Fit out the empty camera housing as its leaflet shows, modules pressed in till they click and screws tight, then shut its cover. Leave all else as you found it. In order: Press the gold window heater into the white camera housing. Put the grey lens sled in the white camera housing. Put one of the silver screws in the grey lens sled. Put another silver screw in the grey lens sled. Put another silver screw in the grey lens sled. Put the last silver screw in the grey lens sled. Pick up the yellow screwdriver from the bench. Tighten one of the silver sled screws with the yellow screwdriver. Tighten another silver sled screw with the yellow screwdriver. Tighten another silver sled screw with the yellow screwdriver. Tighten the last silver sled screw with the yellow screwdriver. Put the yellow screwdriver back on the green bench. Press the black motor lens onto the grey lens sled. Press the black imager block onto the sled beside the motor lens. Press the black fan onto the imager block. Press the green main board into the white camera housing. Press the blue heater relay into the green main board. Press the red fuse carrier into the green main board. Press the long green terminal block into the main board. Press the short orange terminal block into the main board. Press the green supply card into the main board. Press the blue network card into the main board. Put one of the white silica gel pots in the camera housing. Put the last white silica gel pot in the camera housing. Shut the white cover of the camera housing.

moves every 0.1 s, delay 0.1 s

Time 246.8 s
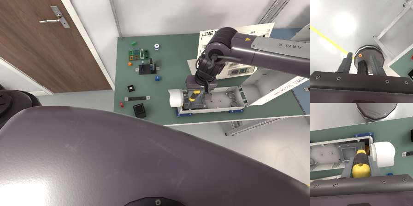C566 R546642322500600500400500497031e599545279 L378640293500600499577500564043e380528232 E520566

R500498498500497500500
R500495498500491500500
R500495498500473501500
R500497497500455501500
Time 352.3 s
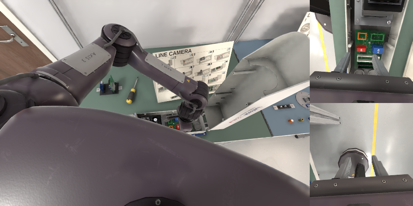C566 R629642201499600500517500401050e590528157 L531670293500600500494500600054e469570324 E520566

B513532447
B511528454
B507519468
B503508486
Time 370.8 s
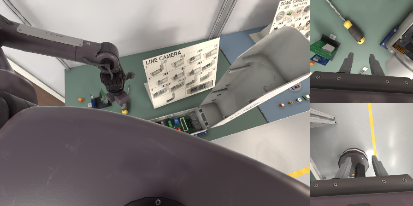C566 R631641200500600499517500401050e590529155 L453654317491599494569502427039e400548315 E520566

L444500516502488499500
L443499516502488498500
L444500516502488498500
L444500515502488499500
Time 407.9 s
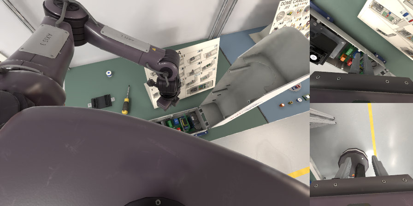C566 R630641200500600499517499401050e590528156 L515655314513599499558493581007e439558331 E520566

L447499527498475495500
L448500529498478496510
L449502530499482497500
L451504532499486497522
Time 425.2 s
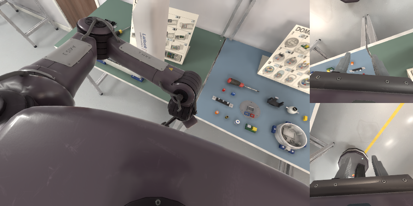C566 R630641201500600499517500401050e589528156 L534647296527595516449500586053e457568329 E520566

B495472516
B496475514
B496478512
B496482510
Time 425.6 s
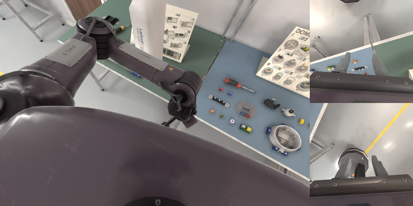C566 R630641201500600499517500401050e589528156 L534647296527595516449500586053e457568329 E520566

B497485509
B498488507
B499492505
B499495503
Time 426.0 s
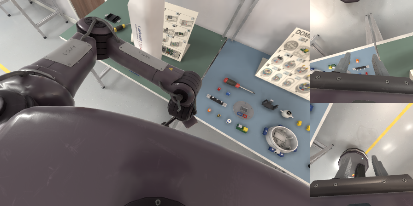C566 R630641201500600499517500401050e589528156 L534647296527595516449500586053e457568329 E520566

hold
hold
L498500501501499500500
L496502510503494499500
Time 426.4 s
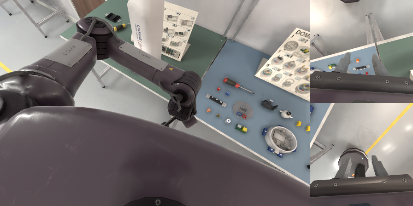C566 R630641201500600499517499401050e589528156 L534647296527595516449500586053e457568329 E520566

L494506521505488498500
L491510534508481497500
L488512545511475497500
L485513551512472496500
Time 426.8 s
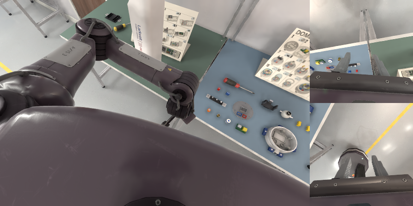C566 R630641201500600499517500401050e590528156 L532650305525593528434495575053e456569329 E520566

L485514554513470496500
L486513553514470496500e497535487
L485513552514471495500e489555473
L481515552514470496500e490551471
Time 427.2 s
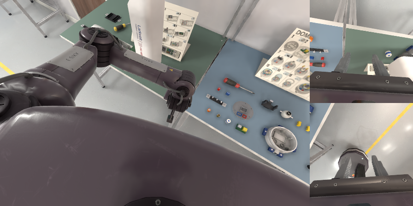C566 R630641200500600499517499401050e590528156 L527656329512584554408489537053e455578325 E520566

L479515553514469496500e499535476
L480514552514469496500e505520485
L482514551514470496500e509509492
L483514546512474496500e510500498
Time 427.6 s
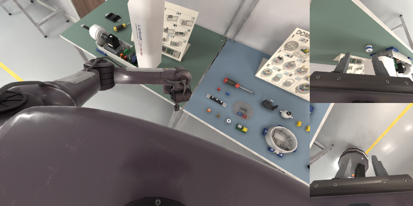C566 R630641200500600499517500401050e590528156 L519662353486571569401492488053e453594316 E520566

L485513538509480497500e511498500
L488511528506488498500e508497501
L492509517e502497502
L496505508
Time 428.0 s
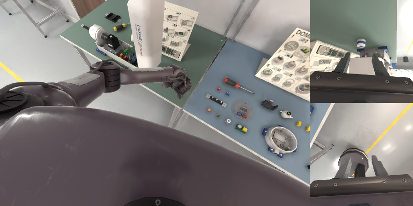C566 R630641200500600499517499401050e589528156 L512669370465562571410499457053e457594314 E520566

L498501502
hold
hold
hold
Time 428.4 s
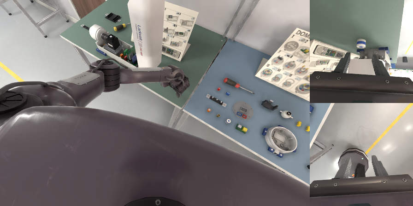C566 R630641200500600499517500401050e590528156 L512671372466561571410500457053e457594315 E520566

hold
L499500499
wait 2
L495506507
L491514516e503498501
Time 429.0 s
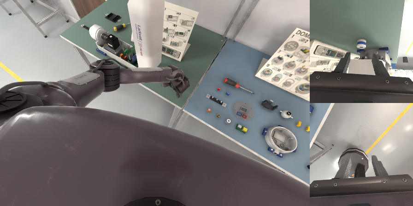C566 R630641200500600499517500401050e590528156 L512671372466562571410500457053e457594315 E520566

L488518522e502500500
L487519524e506500499
L488516521
L490513517
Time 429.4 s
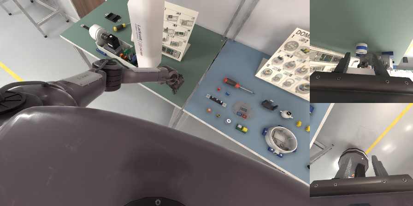C566 R630641200500600499517499401050e590528156 L507679382466561571410500457053e459593315 E520566

L492511514
L494509511500500499470
L496504506
hold
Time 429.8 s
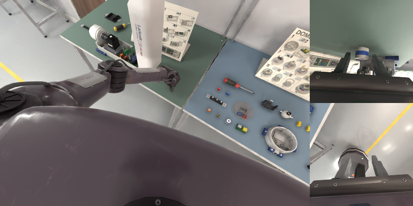C566 R630641200500600499517500401050e590528156 L504684388466562571410500457053e463593314 E520566

L499499499500501500500
hold
hold
hold
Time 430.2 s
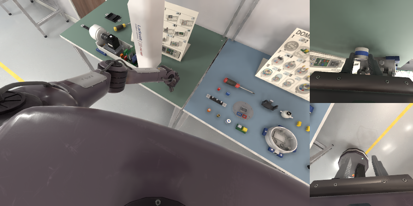C566 R630641200500600499517499401050e590528156 L504684389467562571409500458032e463593314 E520566

hold
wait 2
L501495494
L504490488
L505487485
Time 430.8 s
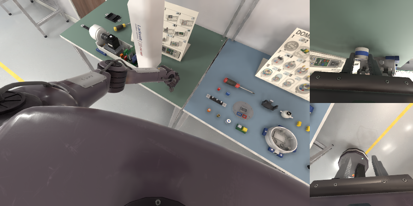C566 R630641200500600499517499401050e590528156 L504684387467562571409500458031e462593314 E520566

L507485482
L514484476
L521487472
L522498474
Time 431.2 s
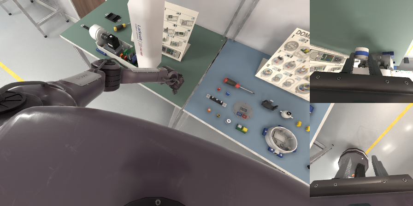C566 R630641200500600499517499401050e590528156 L509677379467562571409500458031e458594315 E520566

L520508480
L511515489e523502491
L502517497
L498513500
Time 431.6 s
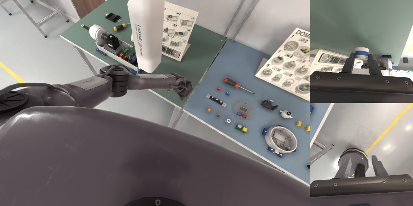C566 R630641200500600499517499401050e590528156 L517680371466561571410500457031e465596311 E520566

L498509499
hold
hold
L499500500
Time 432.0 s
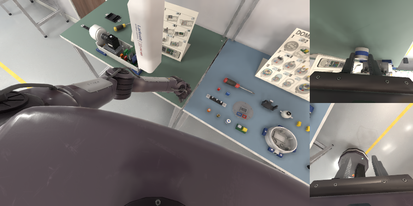C566 R630641200500600499517499401050e590528156 L517684371467562571410500457031e468597309 E520566

hold
hold
L499500500500500500515
hold
hold
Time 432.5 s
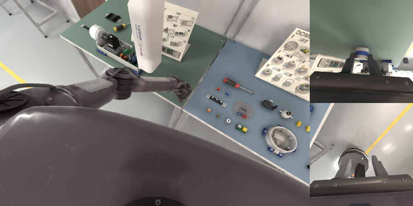C566 R630641201500600499517500401050e590528156 L517684371466561571410500457031e468597310 E520566

hold
L499497499
L498489499
L498482499
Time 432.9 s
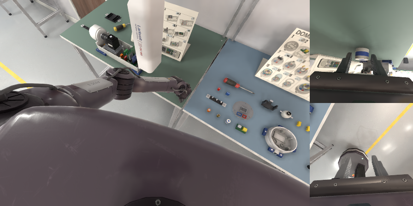C566 R630641200500600499517499401050e590528156 L517684371466562571409500457046e468597309 E520566

L498480500
L498481499501500499503
L495484493504502497500
L492487486506506495506
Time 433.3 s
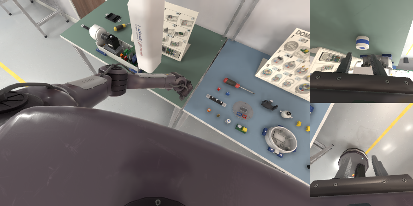C566 R630641200500600499517500401050e590528156 L517676371467561572409501458046e462596312 E520566

L489485483506512493500
L488482485503518491500e453474522
L491483494496524493500e452464522
L496485505489528496500e458458519
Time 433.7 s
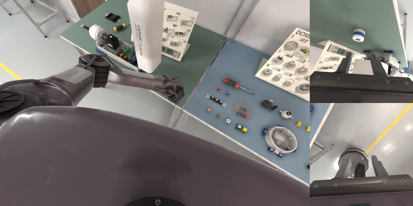C566 R630641200500600500517500401050e589528156 L513669364487558580404513475046e445589320 E520566

L502488510483528499500e466464512
L505493510479526503500e477475506
L506500509476521508500e499486506
L507505507474517512500e523493508
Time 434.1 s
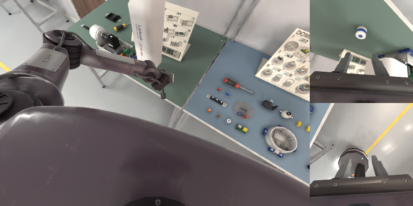C566 R631641200500600499517499401050e591528156 L514665367519576563402514512052e430574325 E520566

L507508505474513514500e542495509
L506509504475510515500
L504510501482507511500
L502512499491504505500
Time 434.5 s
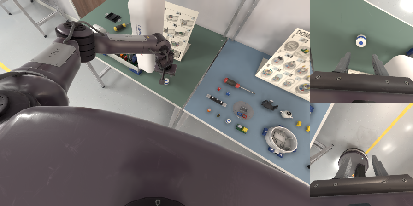C566 R630641200500600499517499401050e590528156 L517668370510596525405502530052e446571328 E520566

L499510499496501502500
hold
hold
hold
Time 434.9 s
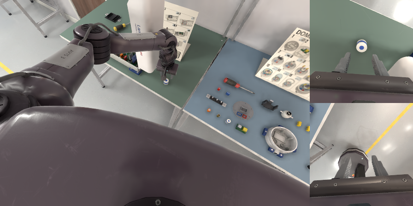C566 R630641200500600499517499401050e589528155 L518672370506599516406500533052e453572328 E520566

hold
hold
L499510499
L498520499
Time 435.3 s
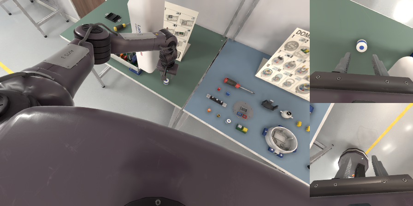C566 R630641200500600499517499401050e590528155 L518672370506599516406500533052e454572327 E520566

L498523498
L499521499
L500518499
L499514499500500500471
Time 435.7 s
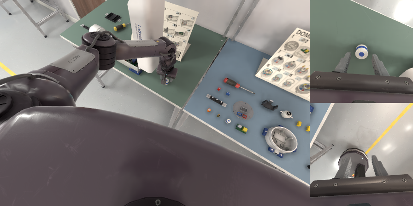C566 R630641200500600499517499401050e590528155 L518682370506599516406500533052e458577325 E520566

L499507499
L499502499
hold
hold
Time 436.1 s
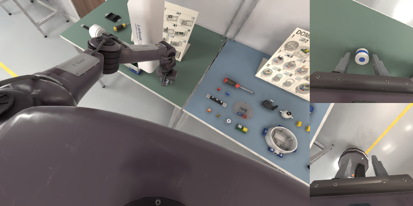C566 R630641200500600499517500401050e589528156 L518686370506599516406500533052e460579324 E520566

hold
hold
hold
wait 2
L498488499
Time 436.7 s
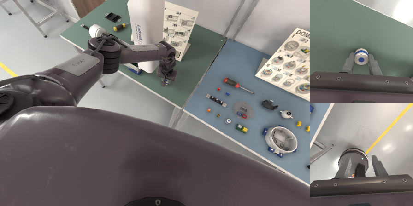C566 R630641200500600499517499401050e590528156 L518686370506599516406500533031e460580324 E520566

L497477497500501500500
L493470489500504500500e479483510
L487466478500507500500e467480510
L477465468500509500500e456481507
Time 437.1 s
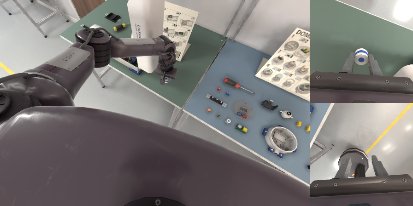C566 R630641200500600499517499401050e589528155 L516676367506598516407500537031e453575326 E520566

L468468463500511500500
L457475466499512500500
L449481473499511500500
L445485478499510500500
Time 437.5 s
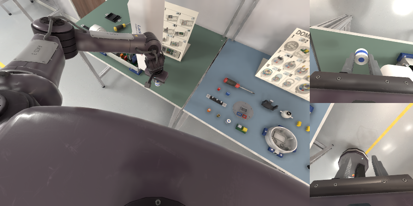C566 R630641200500600500517500401050e590528156 L501663352509598515415500552031e430567328 E520566

L443487479499510500500
L442489479499512500500e447482473
L442489479500514500500e449480467
L443489479500517500500
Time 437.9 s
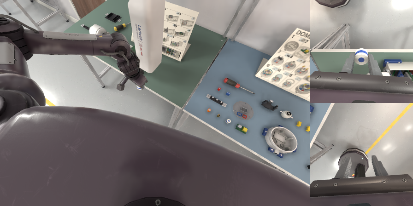C566 R631641200500600499517499401050e590528156 L476657343512598513425500566031e405560318 E520566

L443490479499519500500
L443491480500522501500
L442491480500524501500
L442492480499524500500
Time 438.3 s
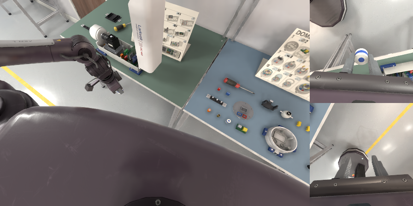C566 R631641200500600500517500401050e591528156 L451652335515598509450500586031e385552298 E520566

L443492480500525500500
L443491479500525500500
L443491479500525500500
L443491479500525501500e494488461
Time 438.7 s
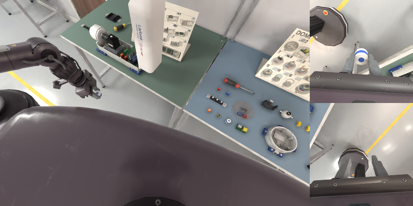C566 R631641201500600499517499401050e591528156 L426649326517598502485500599031e375545275 E520566

L443491480500525501500e497491466
L447492481500523500500
L453493483500520500500
L464495487500516500500
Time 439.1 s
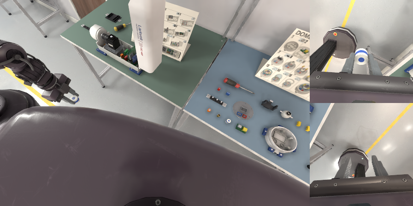C566 R631641201500600499517500401050e591528156 L401645318517598496521500598031e373540260 E520566

L476497491500511501500
L489498496500506501500
L497499499
hold
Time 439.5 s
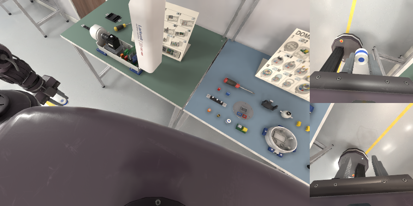C566 R631641201500600499517499401050e591528156 L392644315516599494535500594031e374537256 E520566

hold
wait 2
L501500500
hold
hold
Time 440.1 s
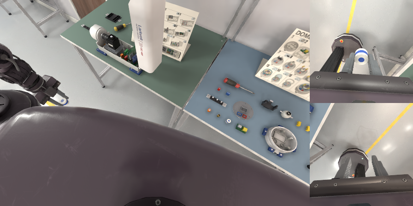C566 R631641201500600499517499401050e591528156 L393644315516599494535500594031e374537256 E520566

hold
B503501497
B512507489
B524514478
B536521468
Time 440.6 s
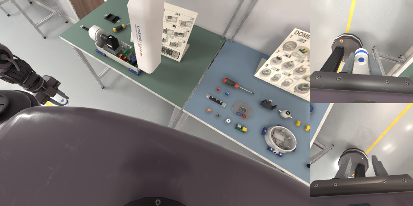C566 R631642201500600500517500401050e591528158 L393644315516599495535500594031e373537258 E520566

B545525460
B550527456
L500501502499500500500 B550527455
B546525458
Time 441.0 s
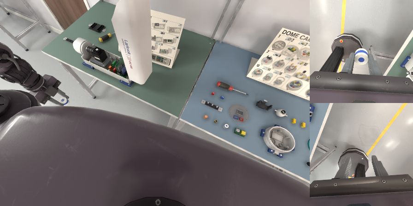C566 R631641201500600499517499402050e592528157 L393644315516599494535500594031e374537257 E520566

B538521465
B528516474
B517510484
hold
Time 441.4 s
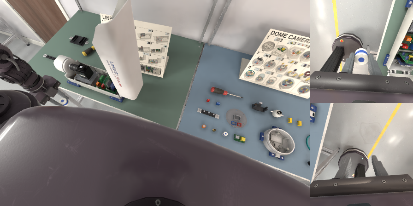C567 R631641199500600499517499401050e591528154 L393644313516599493535501594031e374537254 E520566

hold
L500498497
hold
hold
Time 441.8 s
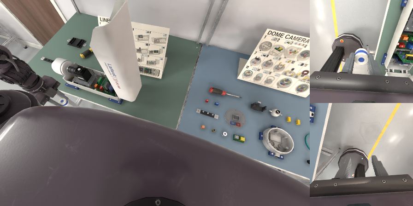C566 R631641200500600500517500401050e591528157 L393644314516599494535500594031e374537256 E520566

hold
hold
hold
hold
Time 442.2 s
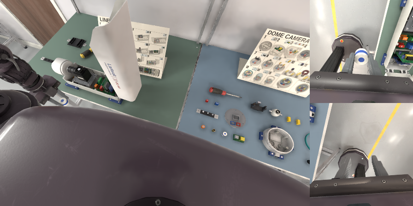C566 R631641201500600499517499401050e591528156 L393644314516599493535501594031e374537256 E520566

L509502504
L519506511
L530510518
L538513524
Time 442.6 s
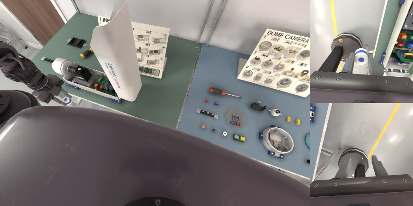C566 R631641201500600500517500401050e591528157 L397645317516599494535500594031e374538260 E520566

L543514527
L545514528
L546515528
L546515528501500500500
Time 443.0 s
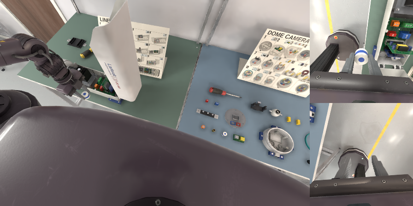C566 R631641201500600499517499401050e591528156 L415652328516599493535501594031e376545277 E520566

L546514528
L545515527
L536518522
L526522515e520512527
